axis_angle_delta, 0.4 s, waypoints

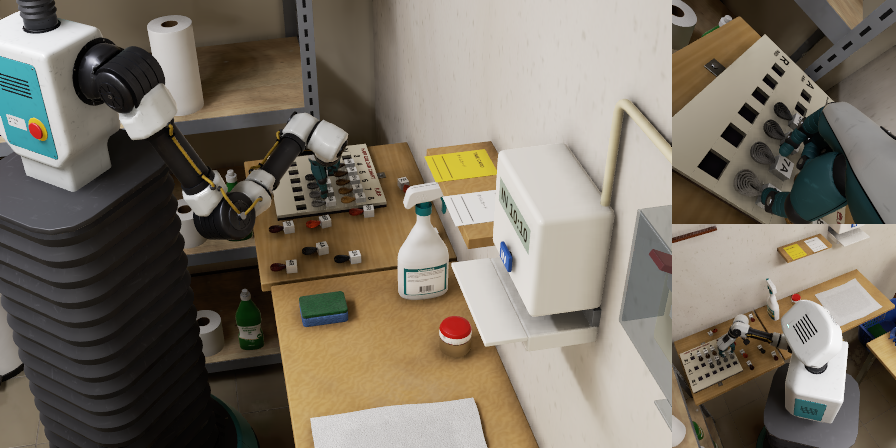R 467 -273 875, 7 0 -100, 72 69 5, 22, tips 15 21 125, 15 72 125, 6 43 74, -10 40 66, -22 39 59. Base. Camera -1058 -1338 2092, 67 46 -58, 53 -85 -5

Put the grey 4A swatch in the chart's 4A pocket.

position: -13.2 -8.4 0.0; rotation: 0.35 0.41 0.84 4.3; gripper: 2.2; thumb: 0.0 0.0 0.0; index: 0.0 0.0 0.0; middle: 0.0 0.0 -0.1; ring: 0.0 0.0 0.0; little: 0.0 0.0 -0.1
base: 0.0 0.0 0.0
